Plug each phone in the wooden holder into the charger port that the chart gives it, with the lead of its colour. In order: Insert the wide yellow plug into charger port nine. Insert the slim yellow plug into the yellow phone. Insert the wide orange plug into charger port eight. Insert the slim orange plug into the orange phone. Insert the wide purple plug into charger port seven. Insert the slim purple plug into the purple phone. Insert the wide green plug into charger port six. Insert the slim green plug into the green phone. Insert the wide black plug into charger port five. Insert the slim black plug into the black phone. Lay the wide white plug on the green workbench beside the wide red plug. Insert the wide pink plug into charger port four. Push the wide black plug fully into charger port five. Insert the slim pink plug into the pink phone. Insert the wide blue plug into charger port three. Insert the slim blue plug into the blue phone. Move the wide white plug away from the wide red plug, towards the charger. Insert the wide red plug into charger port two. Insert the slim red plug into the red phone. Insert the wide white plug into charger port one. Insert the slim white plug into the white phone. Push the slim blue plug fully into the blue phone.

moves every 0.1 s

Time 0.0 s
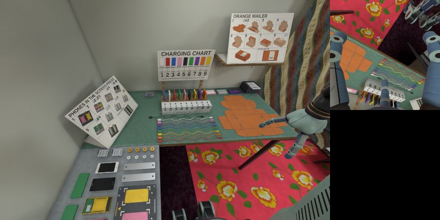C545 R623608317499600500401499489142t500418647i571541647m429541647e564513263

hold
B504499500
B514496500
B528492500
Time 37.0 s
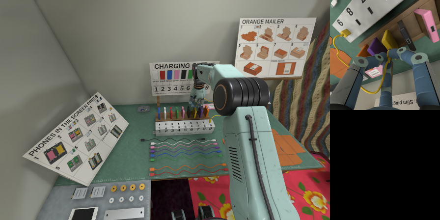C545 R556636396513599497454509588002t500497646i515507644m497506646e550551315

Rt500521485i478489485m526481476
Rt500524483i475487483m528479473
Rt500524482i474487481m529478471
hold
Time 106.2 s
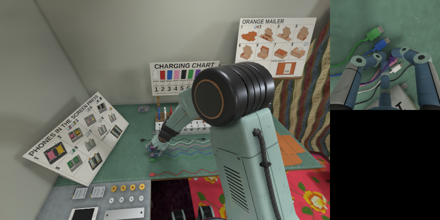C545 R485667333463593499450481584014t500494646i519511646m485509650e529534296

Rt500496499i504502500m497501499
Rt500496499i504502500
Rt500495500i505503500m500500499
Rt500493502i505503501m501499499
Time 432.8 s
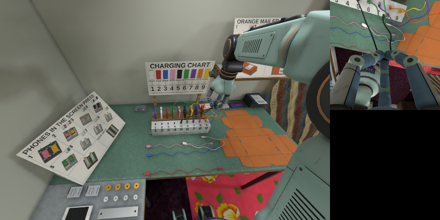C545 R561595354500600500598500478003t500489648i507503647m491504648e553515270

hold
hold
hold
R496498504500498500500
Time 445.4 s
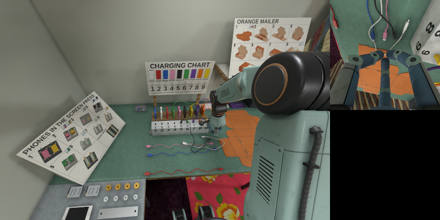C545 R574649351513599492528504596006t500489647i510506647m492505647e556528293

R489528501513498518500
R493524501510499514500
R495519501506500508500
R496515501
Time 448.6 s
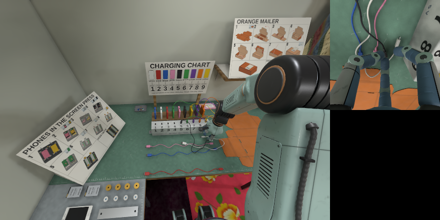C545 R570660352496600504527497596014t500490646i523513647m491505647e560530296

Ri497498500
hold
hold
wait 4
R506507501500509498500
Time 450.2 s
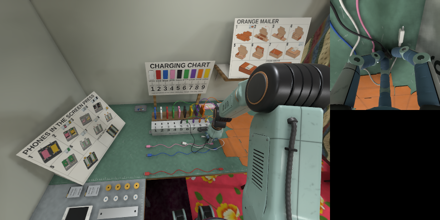C545 R575670352505600503553495585012t500491646i520511647m492505647e561536302

R498503499
R497502499t500499501
R497501499
Rt500498501
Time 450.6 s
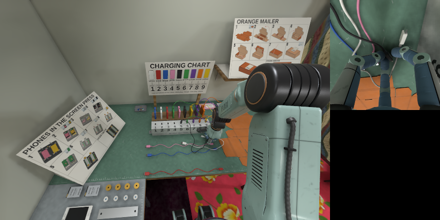C545 R574671352505600503553495584011t500492646i520511647m492505647e560536303

Rt500496501
Rt500495502
Rt500494502
Rt500504500i496498500m505497499
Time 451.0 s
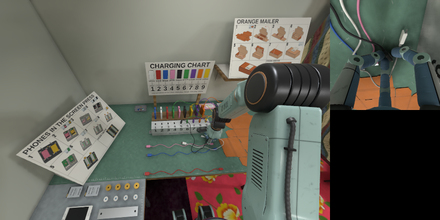C545 R574671352505600503553495584012t500490646i520511647m492505647e560536303

R499501499m505497500
Rt500505500i496498500m505497500
Rt500505500i496497500m505497500
Rt500506500i496497500m506496499
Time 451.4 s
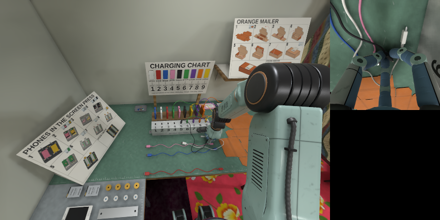C545 R574670351505600503553495584006t500493648i516509647m494504648e560536303

Rt500507499i499500500m504497499
Rt500505497i496498498m507495496
R500503501t500509494i490495495m512492492
Rt500513491i485491491m517489487
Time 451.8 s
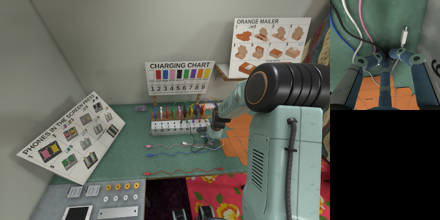C545 R574670351505600503553495584003t500494648i514508647m495504649e560536302

Ri486492492
hold
hold
Ri503502499
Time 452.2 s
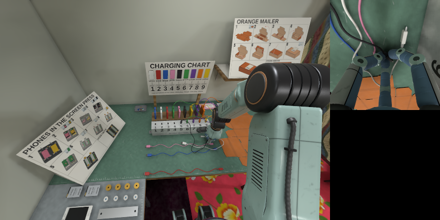C545 R574671351505600503553495584002t500494647i514508646m495504648e560536303

hold
Ri503502500
Ri503502500
Ri503502500
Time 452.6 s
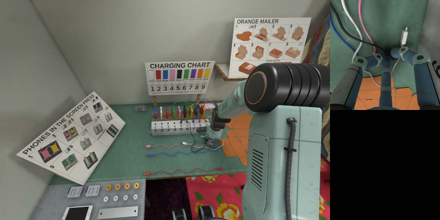C545 R574671351505600503553495584005t500495646i519511646m497505647e560536303

Rt500511494
Ri501500500
Ri499499500
hold
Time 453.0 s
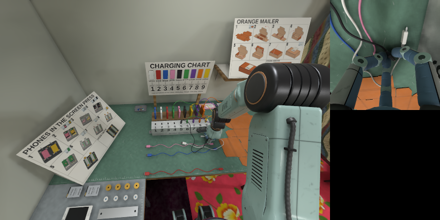C545 R574671351505600503553495584006t500496646i520511646m497506647e560536303

Ri498499501
hold
hold
hold
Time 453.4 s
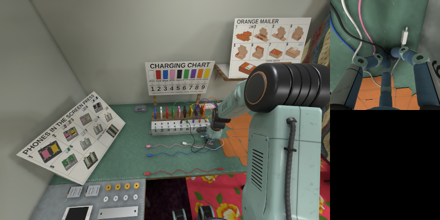C545 R574671351505600503553495584005t500496646i519511647m497506647e560536303

R500500500
R501500499i498500499
R500500498
R498500498i497499498
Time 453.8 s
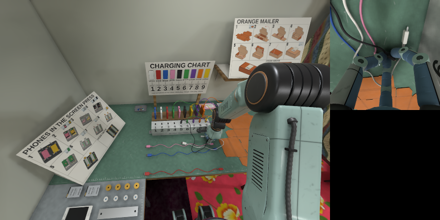C545 R574671351505600503553495584005t500496646i518511646m498506647e560536302

hold
Ri498499499
Ri498499500
Ri499499501
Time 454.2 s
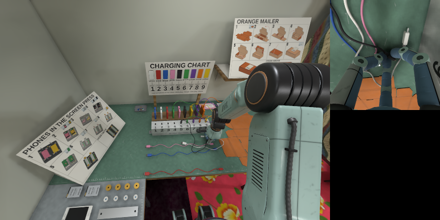C545 R573671351505600503553495584005t500496646i518510646m498506647e560536302

hold
hold
hold
Ri498500499
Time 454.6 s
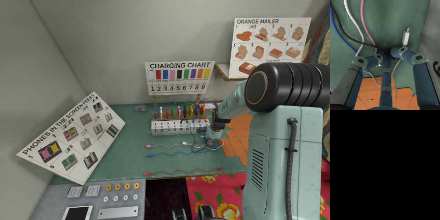C545 R573671351505600503553495584005t500496646i518510647m498506647e560536302

Rt500500499i497499499m501495499
R499501500t500504498i492496496m506492495
Rt500509495i487493494m512489491
R500501500t500512494i486492493m515488489
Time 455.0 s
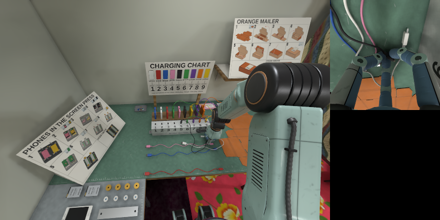C545 R573671351505600503553495584003t500495646i515509646m497505647e560536302

Rt500511494
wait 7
R500497500
R500492500
R501485500
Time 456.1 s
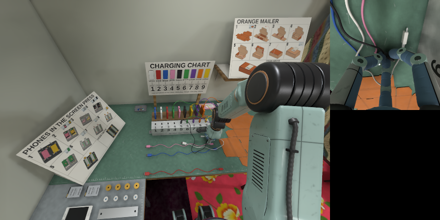C545 R573670351505600503553495584003t500495646i515508646m497505647e560535301

R504479500
R507472497498504497500
R511468493496509493500
R514473486493517486500
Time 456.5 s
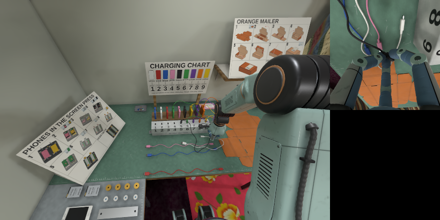C545 R576658349509600500558495581003t500495646i515508646m497505647e559529295

R518482480491524480500
R521488477491526476500
R522492475493526474500
R522496475496524473500
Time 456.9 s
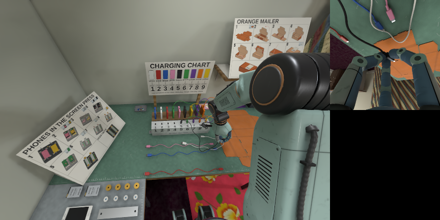C545 R586651339537591480580480556003t500495646i515508646m497505647e555529295

R523500474497523472500
R522503474498522471500
R522506474500521469500
R519506478501516473500
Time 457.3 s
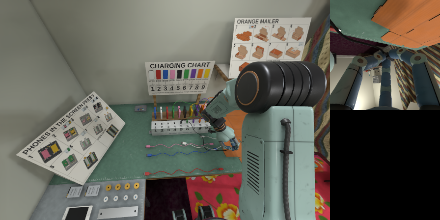C545 R596651327562568461579446530003t500495646i515508646m497505647e554536303

R516506482501512477500
R512505486501508483500
R508504490501505488500
R504502495501503494500
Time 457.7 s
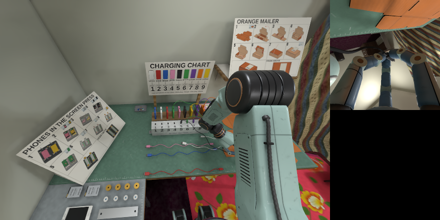C545 R602653320572551453565426519003t500495646i515508646m497505647e554543309

hold
R500500500500500499500
hold
hold
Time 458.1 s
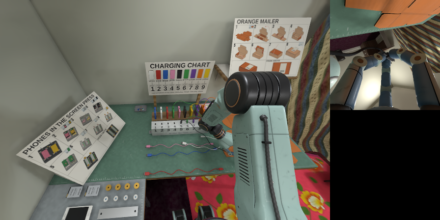C545 R602653320573550453563425518003t500495646i515508646m497505647e554544310

R501500498t500510495i489494495m513489491
R503500497t500508496i491495496m511491492
R504500497t500507496i493496496m510491493
R504501498t500506497i494497497m509492494
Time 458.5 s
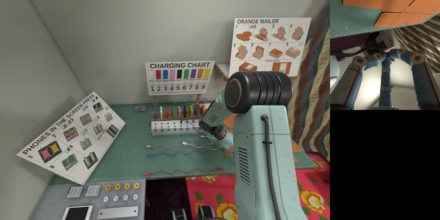C545 R603653319573550453563425518003t500495647i515508646m496505647e554544310

R504500498i495497498m508493495
R504500497t500506497
Rt500505497i495498498m507493495
Ri495498498
